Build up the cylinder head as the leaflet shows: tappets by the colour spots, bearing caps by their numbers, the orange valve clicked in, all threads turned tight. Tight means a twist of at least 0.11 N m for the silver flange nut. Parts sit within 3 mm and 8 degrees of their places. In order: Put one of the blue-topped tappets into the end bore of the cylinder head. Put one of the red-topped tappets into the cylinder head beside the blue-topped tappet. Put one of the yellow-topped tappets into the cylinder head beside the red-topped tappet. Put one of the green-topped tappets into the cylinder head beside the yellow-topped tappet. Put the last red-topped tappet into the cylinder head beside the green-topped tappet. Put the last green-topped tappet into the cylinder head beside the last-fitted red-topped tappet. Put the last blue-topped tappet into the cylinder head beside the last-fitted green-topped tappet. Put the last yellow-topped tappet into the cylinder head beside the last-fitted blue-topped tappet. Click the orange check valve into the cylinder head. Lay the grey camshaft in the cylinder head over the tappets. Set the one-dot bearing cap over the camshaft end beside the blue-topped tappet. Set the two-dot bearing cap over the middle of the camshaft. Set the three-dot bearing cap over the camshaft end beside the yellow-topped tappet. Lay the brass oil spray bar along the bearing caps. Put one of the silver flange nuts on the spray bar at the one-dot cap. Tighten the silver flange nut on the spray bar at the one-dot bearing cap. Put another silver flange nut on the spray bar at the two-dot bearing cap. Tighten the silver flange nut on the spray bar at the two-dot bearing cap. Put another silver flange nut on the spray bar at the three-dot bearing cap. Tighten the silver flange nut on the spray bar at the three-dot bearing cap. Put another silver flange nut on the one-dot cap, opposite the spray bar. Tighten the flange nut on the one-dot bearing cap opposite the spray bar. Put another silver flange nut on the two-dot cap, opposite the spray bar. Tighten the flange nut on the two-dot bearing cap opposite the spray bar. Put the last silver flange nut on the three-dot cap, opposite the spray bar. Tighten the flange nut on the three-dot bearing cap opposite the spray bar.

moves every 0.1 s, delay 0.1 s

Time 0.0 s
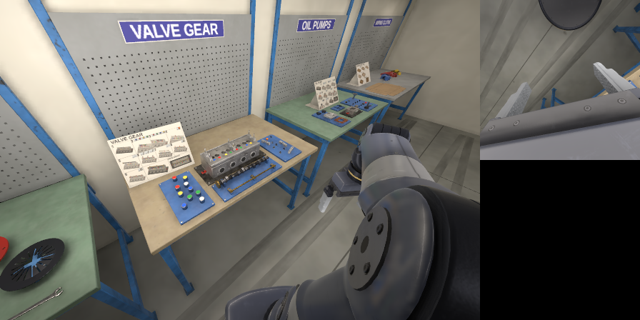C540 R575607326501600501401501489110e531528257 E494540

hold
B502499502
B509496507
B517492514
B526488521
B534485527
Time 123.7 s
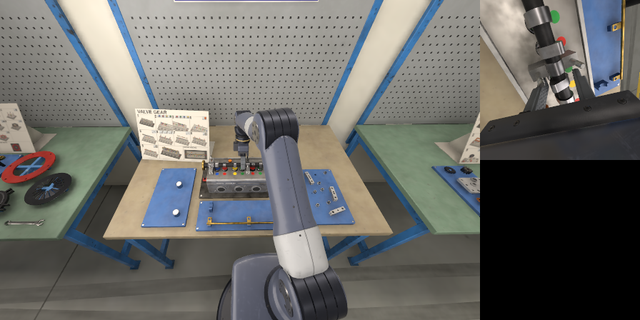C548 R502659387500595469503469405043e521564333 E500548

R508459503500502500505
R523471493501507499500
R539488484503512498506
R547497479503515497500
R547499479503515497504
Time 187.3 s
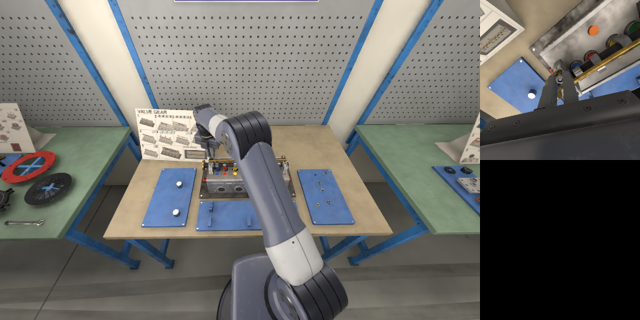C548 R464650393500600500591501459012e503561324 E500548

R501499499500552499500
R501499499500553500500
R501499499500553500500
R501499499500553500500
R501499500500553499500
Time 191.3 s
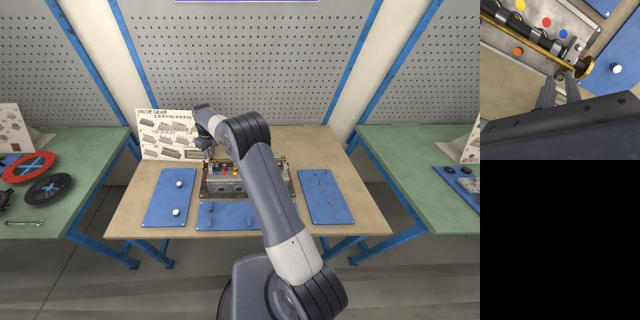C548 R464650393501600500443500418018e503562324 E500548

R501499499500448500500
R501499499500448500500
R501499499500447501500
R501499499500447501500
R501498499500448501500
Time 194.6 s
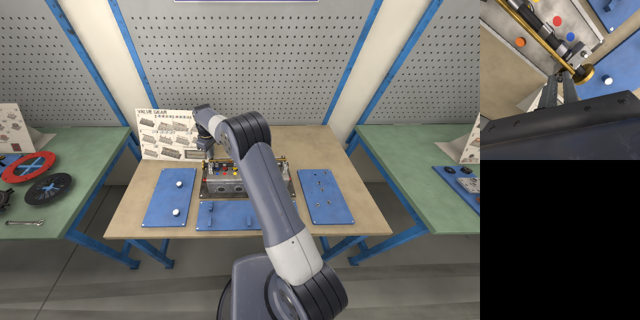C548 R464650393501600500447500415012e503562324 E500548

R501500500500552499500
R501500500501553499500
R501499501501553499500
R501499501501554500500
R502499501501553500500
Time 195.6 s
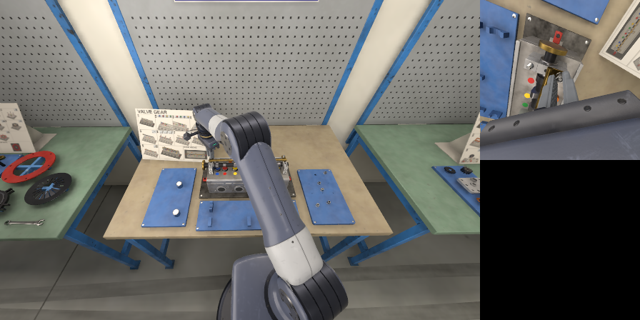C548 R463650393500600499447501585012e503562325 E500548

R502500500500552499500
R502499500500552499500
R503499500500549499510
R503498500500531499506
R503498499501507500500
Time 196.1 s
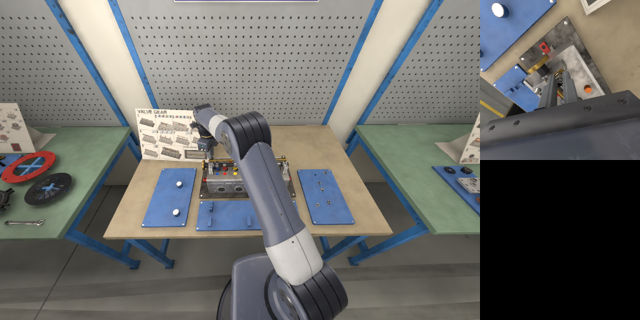C548 R464650393499600499537501593016e503562325 E500548

R501498499501479500500
R500498499500458500500
R500499499500449500500
R501499498500447501500
R501499498500447501500
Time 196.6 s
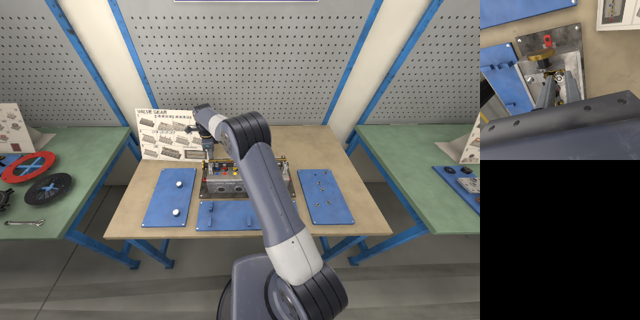C548 R464650393500600500478500598018e503562324 E500548

R502499499500447501500
R501499499500448500500
R501499500500448500500
R501499499500447501500
R502499499500446501500
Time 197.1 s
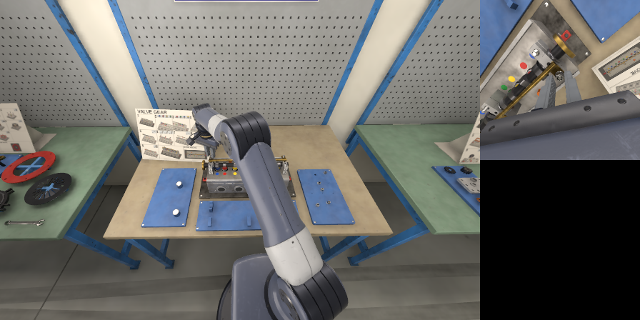C548 R464650393501600500406501534018e503562324 E500548

R501498499500448500500
R501499499500448500500
R501499499500448501500
R502499499500447501500
R501499499500447500500
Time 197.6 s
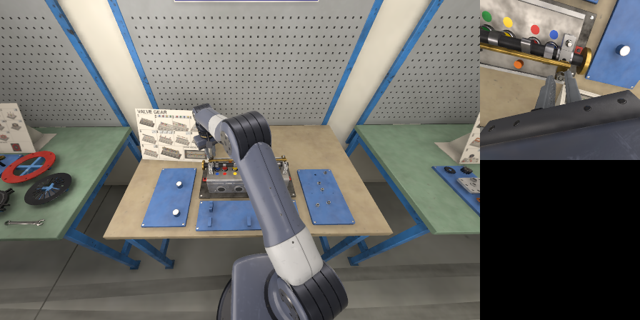C548 R464650393500600500421500439018e503562324 E500548

R500499499500447500500
R501499499500447501500
R502499499500447501500
R501499499500448500500
R500499499500448500500
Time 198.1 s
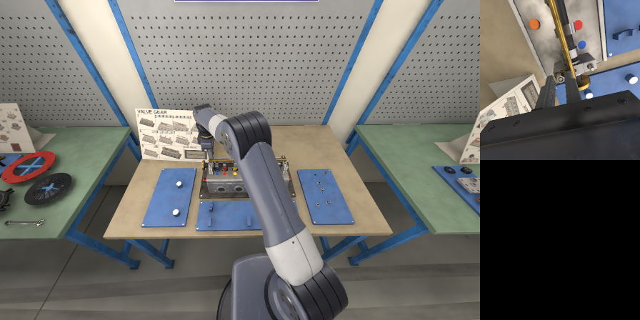C548 R464650393500600500510500400018e503561324 E500548

R501499499500447501500
R502499499500448501500
R501498499500447501500
R500499499500447501500
R501499499500447501500
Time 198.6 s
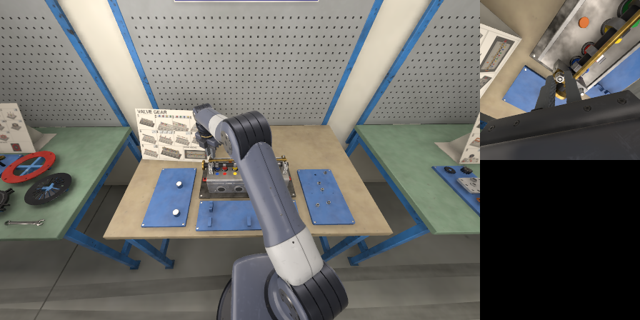C548 R464650393500600500590500455018e503561324 E500548

R502499499501451501489
R501500499501470500500
R501500499500490500500
hold
hold
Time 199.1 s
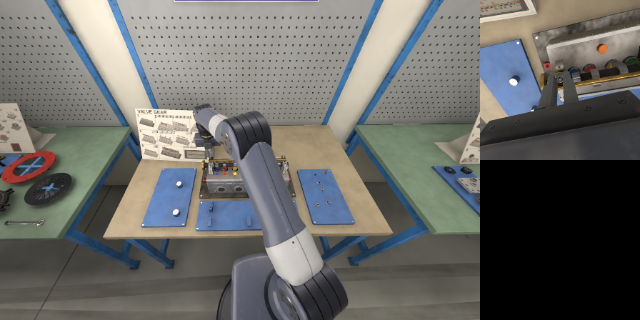C548 R464650393499600500599501511012e503561324 E500548

R502500499500523499500
R502500499500545499500
R502500499500552500500
R501500499500553500500
R501500499500553499500
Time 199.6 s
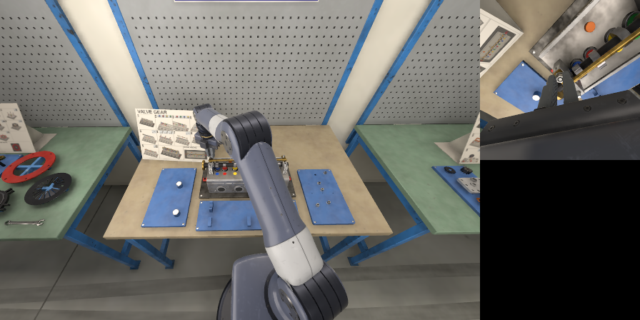C548 R464650393499600500586501450012e503561324 E500548

R501500499500553499500
R501500499500552499500
R501500499500553500500
R501500499500553500500
R501500500500553500500
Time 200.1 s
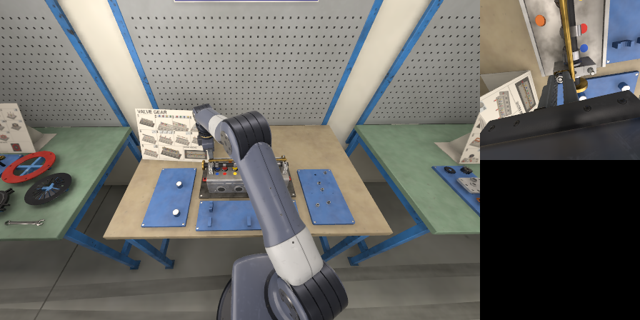C548 R464650393500600500504500400012e503561324 E500548

R501500500500553499500
R501500500500553499500
R501500500501553500500
R501500500501552500500
R501500501501552499500
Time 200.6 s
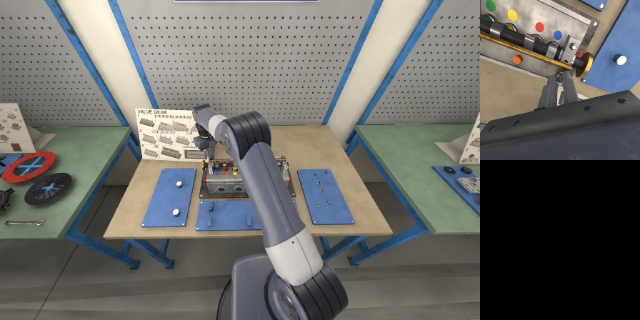C548 R464650393500600500417500444012e503562324 E500548

R501500501500552499500
R501500501501552500500
R502500501501553500500
R502500501501553499500
R502500501500553499500
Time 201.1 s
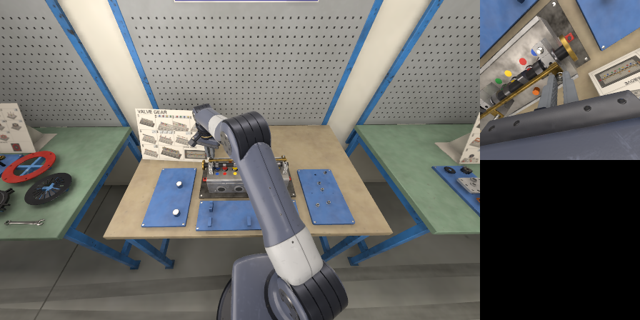C548 R464650393500600499408501539012e503562325 E500548

R502500501500553499500
R502500500501552499500
R502500500501553499500
R503500500501552499500
R503500500500553499500
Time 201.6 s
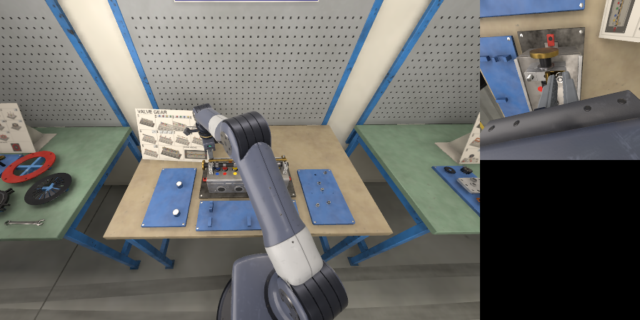C548 R463650393499600499484501599012e503562325 E500548

R503500500500549499510
R503499500500530499506
R502497499500507500500
R500497499501480500500
R501498499501458500500
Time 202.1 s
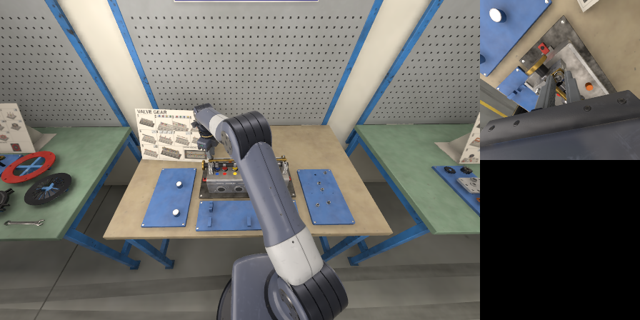C548 R464650393499600499534501594018e503562324 E500548

R501499499500448500500
R501499499500447501500
R501499498500447501500
R501499498500448500500
R501499499500448500500
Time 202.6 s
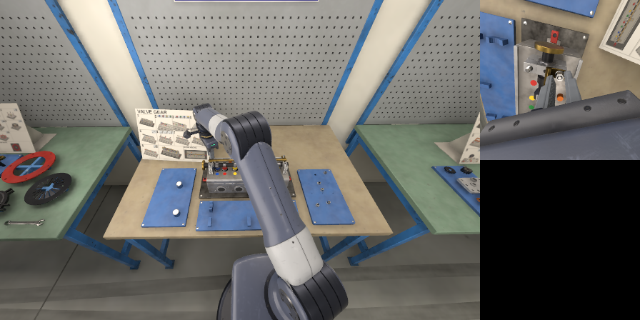C548 R464650393500600500442500581018e503562324 E500548

R501499499499447501500
R502499499499447501500
R502499499500447501500
R501499499500447501500
R501499499500447500500
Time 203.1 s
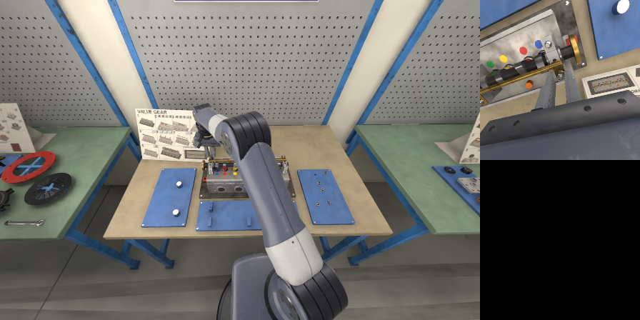C548 R464650393500600499400500493018e503562324 E500548

R501499499500448500500
R501499499500448501500
R501499499500448501500
R501499499500447501500
R501499499500447501500
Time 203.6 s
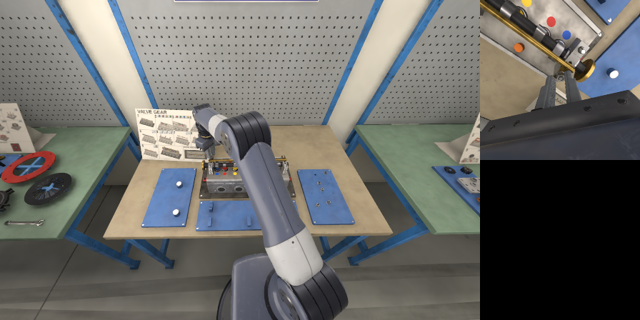C548 R464650393501600500451500413018e503562324 E500548

R501499499501447501500
R501498499501448501500
R501498499500447500500
R501499499500447500500
R501499499500447501500
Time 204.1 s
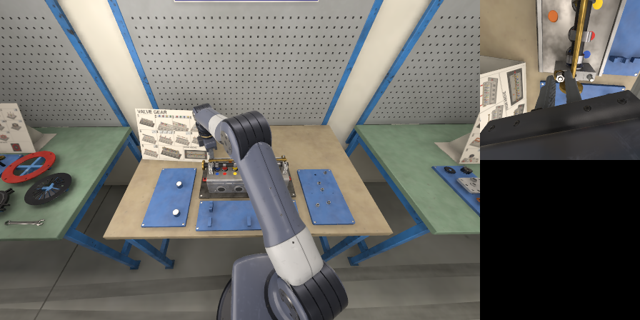C548 R464650393500600500548500412018e503561324 E500548

R501499499500447501500
R501499499500447501500
R501500499500447501500
R501500499501450500489
R501500499501469500500
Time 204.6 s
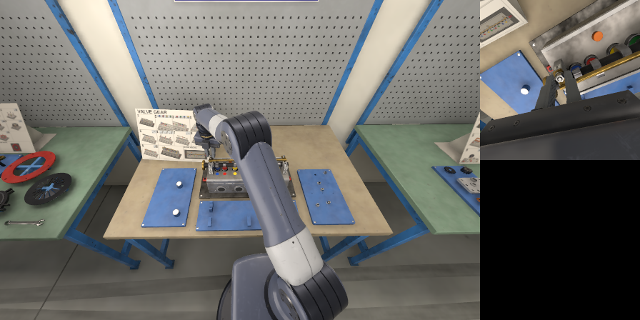C548 R464650393499600500600501493018e503561324 E500548

R501500499
hold
R502500499500500500500
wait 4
R502500499500522500500
R502500499500543500500
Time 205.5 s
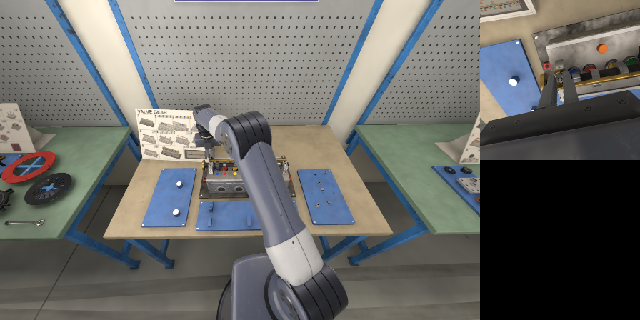C548 R464650393500600500599500511012e503561324 E500548

R502500499500550500500
R501500499500551499500
R501500499500552499500
R501500499500551499500
R501500499500551500500
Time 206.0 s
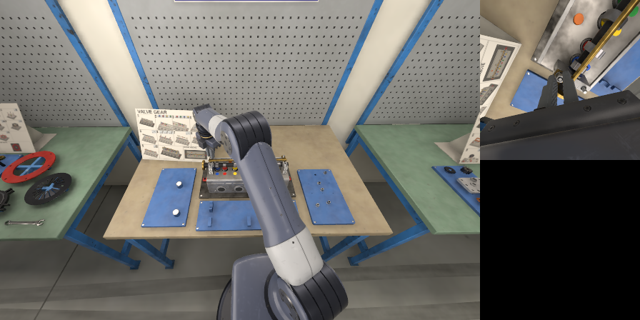C548 R464650393500600501571501429012e503561324 E500548

R501500500500551500500
R501500500500550500500
R501500500500551499500
R501500500500551499500
R501500500500551500500
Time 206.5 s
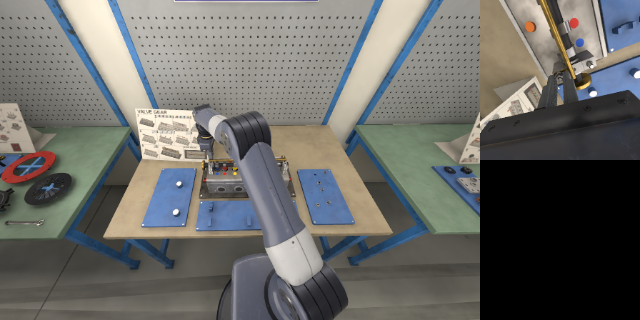C548 R464650393501600500482500402012e503562324 E500548

R501500500501551500500
R501500500501551500500
R501500500501551500500
R502500500500551499500
R502500500500550499500
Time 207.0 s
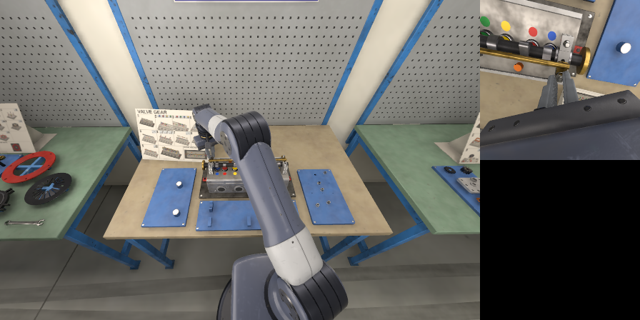C548 R464650393500600500408500460012e503562324 E500548

R502500500501550499500
R502500500501551499500
R502500500500551500500
R502500500500551500500
R502500500500551499500
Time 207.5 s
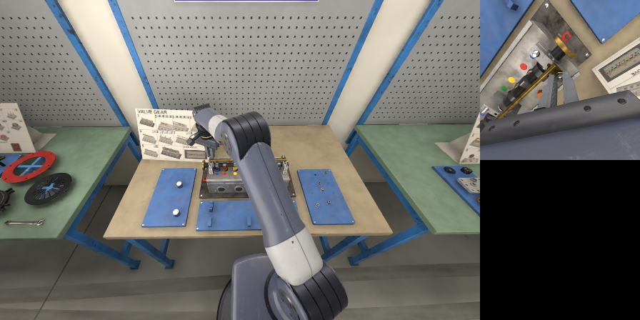C548 R464651393500600499415500552012e503562325 E500548

R502500500500551499500
R502500500500549499500
R502500500501545499500
R502500500501539499500
R502500500500532499500
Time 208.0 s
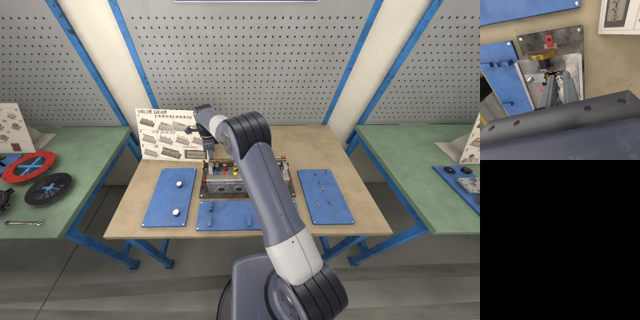C548 R464651393499600499491501600012e503562325 E500548

R502500500500527499500
R502500500500522499500
R502500499501517500500
R502500499501511500500
R502500499500507499500
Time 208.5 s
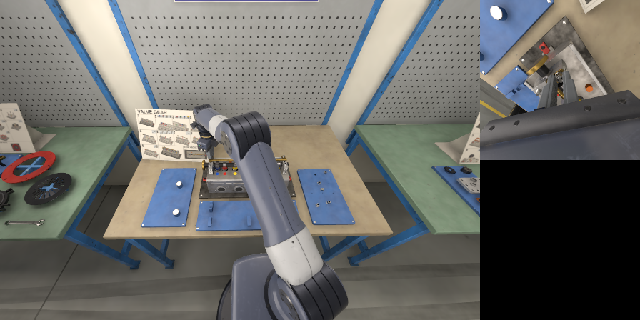C548 R464651393499600500537501593012e503562324 E500548

R502500499500504499500
R502500500500504500500
R502500500500504500500
R501499499500499500500
hold
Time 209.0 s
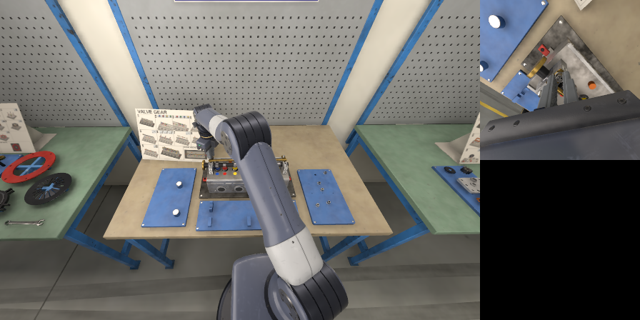C548 R464651393499600499546501589012e503562325 E500548

hold
hold
hold
R501499499500500500510
R501499499500500500503
R502497499
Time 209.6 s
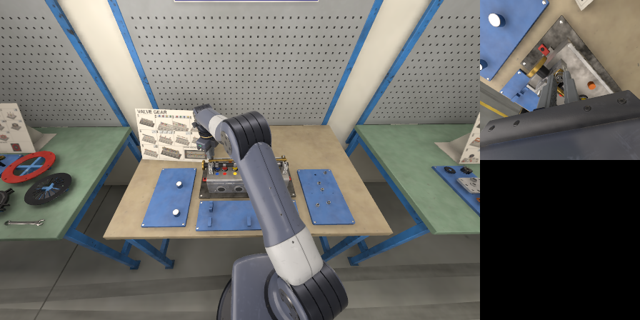C548 R464651393499600499544501590017e503562324 E500548

R508490497501497500500
R517484494501493500500
R532487488500487501500
R545495484500482501500
R551498483500479500503
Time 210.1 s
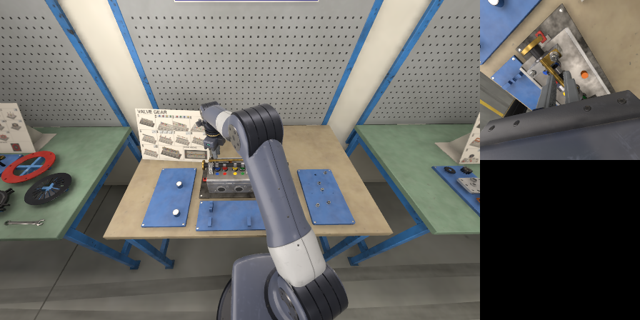C548 R474646390499600500530500595015e508555321 E500548

R551499482500478500500
R551499482500478500500
R552499482500479500500
R552499482500479500500
R552499482500478500500
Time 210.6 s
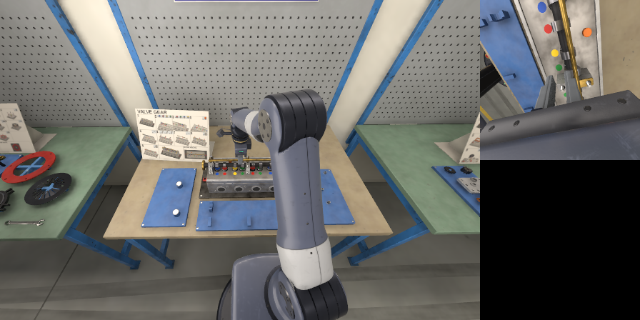C548 R502646381499600500489500599018e522543313 E500548

R551499482500478500500
R551499483500479500503
R551499483500479500500
R551499482500478499500
R552499482500478499500
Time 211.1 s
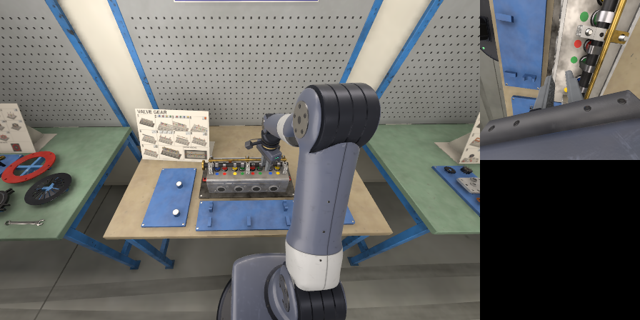C548 R530646372499600500450500587021e534537306 E500548

R551501483500479500500
R549509484500479500500
R546517484500480500503
R544525485500481500500
R541530486500483499500
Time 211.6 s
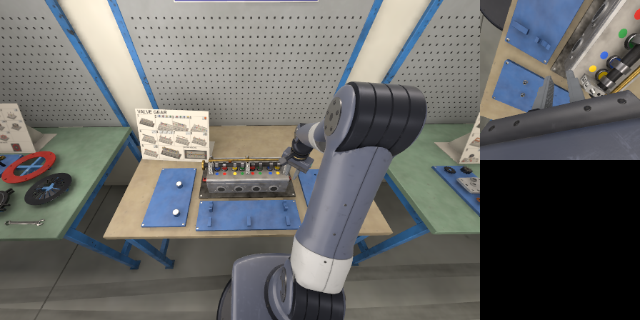C548 R557652363499600500421499561024e545535302 E500548

R539532486500483499500
R539532486501483500500
R540532486501483500500
R539532487500483499500
R538531487500483499500
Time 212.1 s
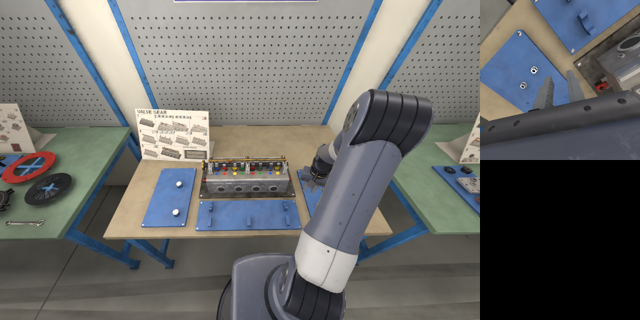C548 R580670356499600500405499532024e559542310 E500548

R535528488500485500500
R528522490500489500500
R519515493501492499500
R509507496
hold
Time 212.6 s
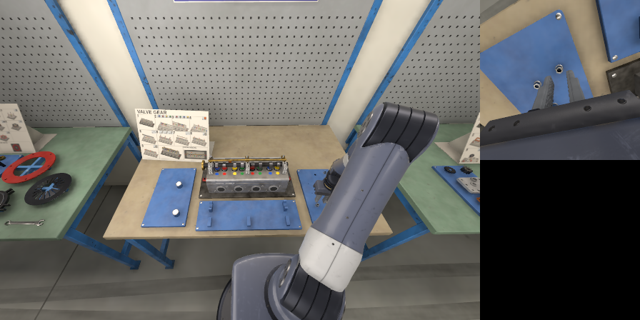C548 R595682351499600500400499510024e572551314 E500548

hold
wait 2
R499500500
R498500500
hold
hold
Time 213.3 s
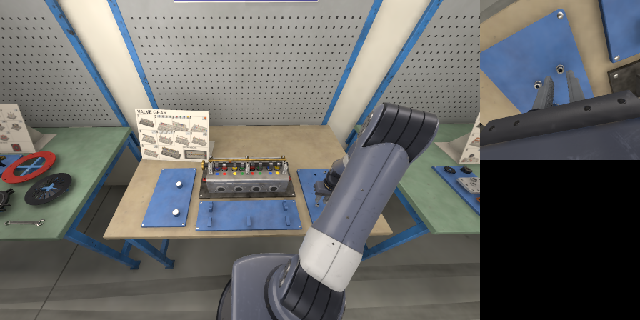C548 R595682351500600500400500510024e572551315 E500548

R500501500
R499509499500502500500
R499517498500505500500
R499518498500504500500
R500516499
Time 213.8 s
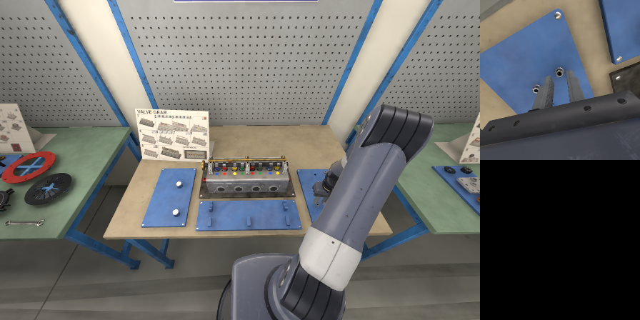C548 R594686351500600500401500513024e573553317 E500548

R500509500
R500503499
R500500499
hold
R500500500500501500476
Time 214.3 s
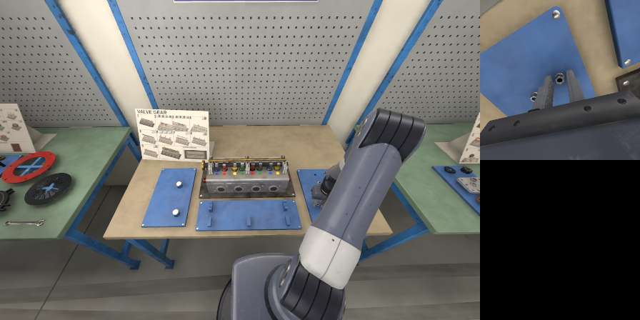C548 R594691351500600500401500515024e575557319 E500548

hold
hold
hold
hold
hold
R499488499500499500500
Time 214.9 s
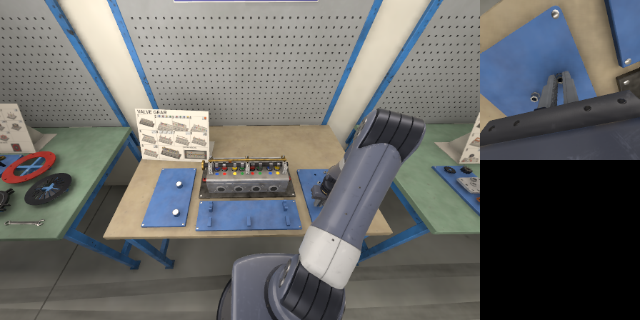C548 R594691351500600500401500515012e575557319 E500548

R497475501500497500500
R490466505500492500500
R481462509500485500500
R472463513500478500500
R466467517500473501500
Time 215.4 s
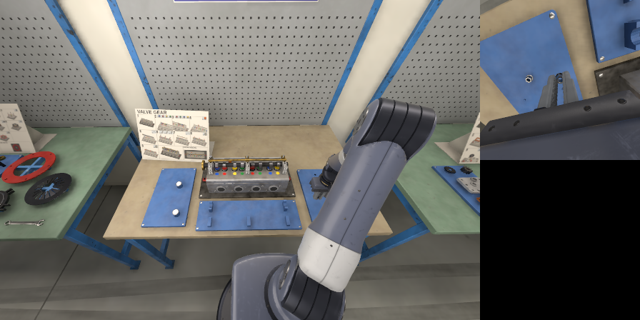C548 R588676354500600500400500498012e568548314 E500548

R463468519500471501500
R464468518500471500500
R465469518500471500500
R464469519500471501500
R464469518500471501500
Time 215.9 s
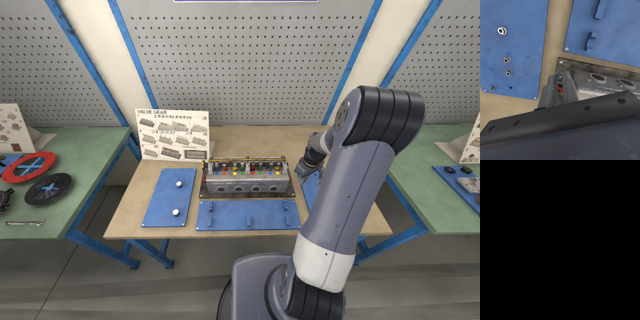C548 R568658364501600500416500445012e553539308 E500548

R464470518500471501500
R462474519500470501500
R461482520500469501500
R460490521500468501500
R460496520500468500500
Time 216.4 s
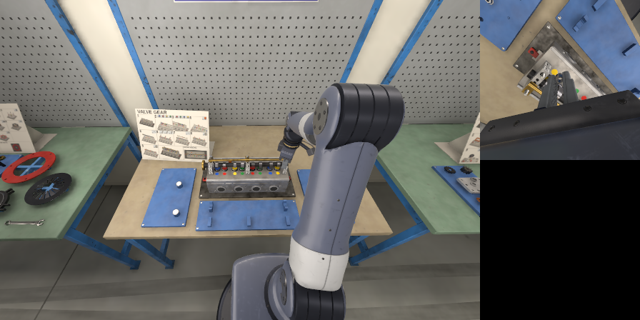C548 R547644375500600499461499408012e543537306 E500548

R460498520501468500500
R461498520501468501500
R461498520500468501500
R460498520500468501500
R461497520500468501500
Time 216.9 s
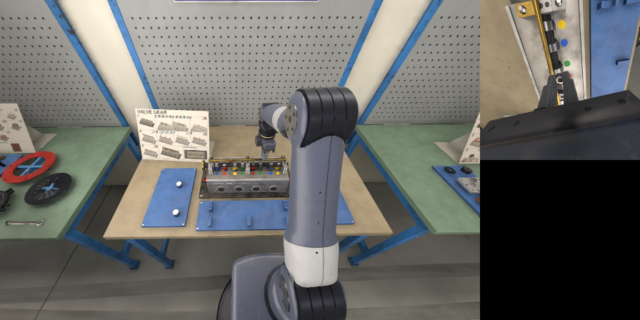C548 R524643386501600499522499402012e533542313 E500548

R465497518501471501500
R472498514501477501500
R481499509500485500500
R490499505500492500500
hold
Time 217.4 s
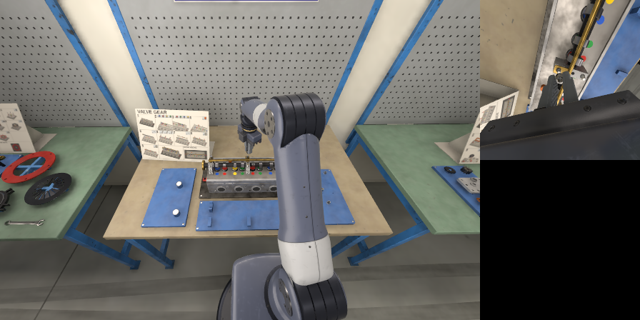C548 R508643394501600499561499420012e525548320 E500548

hold
hold
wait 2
R502499498
hold
hold
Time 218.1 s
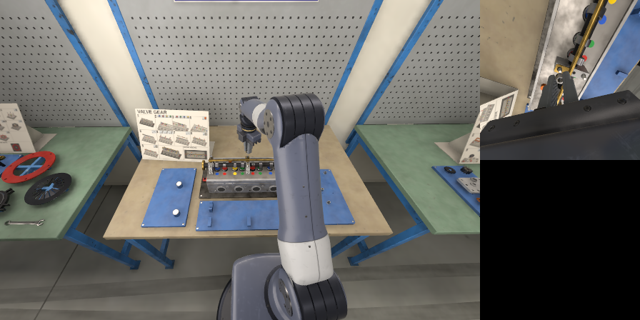C548 R508643394501600500561499421012e525548320 E500548

R501499499
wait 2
R501501499
R501503499
R500504499
R500504499
R500504499
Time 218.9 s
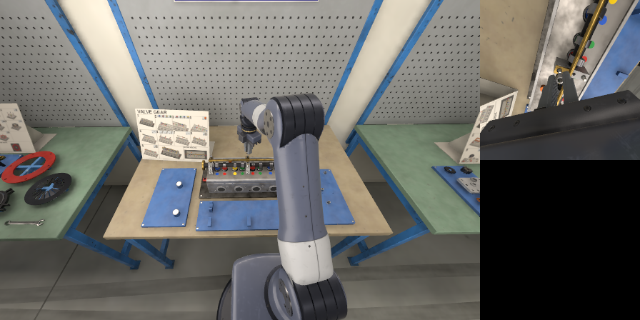C548 R508644394501600500561499421012e525549320 E500548

R501504499
R501505499
R501505499
R500504499
R500504498
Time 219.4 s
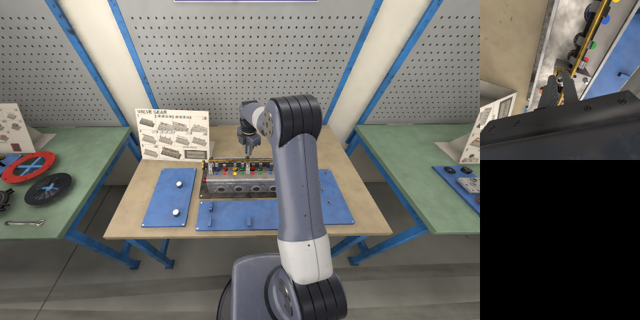C548 R508647394501600500561499421012e525549321 E500548

R501504498
R501504499
R501504499
R501504499
R501504499
